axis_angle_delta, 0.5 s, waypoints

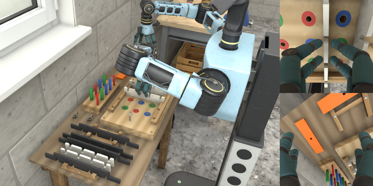R 484 -341 140, 0 0 -100, -87 50 0, 112, tips 19 -66 131, 19 66 131, -19 66 131, -19 -66 131. L 383 -75 39, 1 0 -100, -1 -100 0, 13, tips 19 15 131, 19 -15 131, -19 -14 131, -19 14 131. Base. Camera 38 969 836, 27 -76 -59, -93 -36 4

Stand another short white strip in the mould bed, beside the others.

right thumb: 0.0 0.0 0.0; index: 0.0 0.0 0.0; middle: 0.0 0.0 0.0; ring: 0.0 0.0 0.0
left position: 1.1 6.8 3.8; gripper: 1.4; thumb: 0.0 0.0 0.0; index: 0.0 0.0 0.0; middle: 0.0 0.1 0.0; ring: 0.0 0.0 0.0
base: 0.0 0.0 0.0
